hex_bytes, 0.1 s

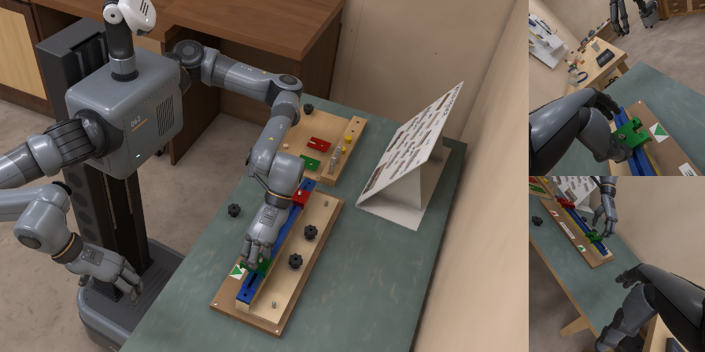R -271 998 664, 0 100 0, 100 0 -9, 96, tips 17 -13 122, 29 106 123, 6 107 125, -18 107 121. L 45 1056 814, -1 100 0, 42 0 91, 59, tips 17 -9 124, 27 -84 125, 6 -84 125, -13 -40 67. Camera 1179, 4 70 71, 100 -6 0

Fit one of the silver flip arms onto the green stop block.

8008008008008008000008008008008008008008008008008008008007E683D7CD8008008006678077D68007F7828800800828800800800800
